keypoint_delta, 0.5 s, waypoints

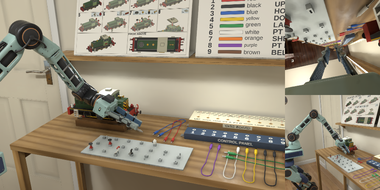R -57 484 1119, 83 44 -36, 39 1 92, 25. Base. Camera 1376, -2 31 95, 100 5 0

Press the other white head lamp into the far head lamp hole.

R561531462507493502505493503 B500500500
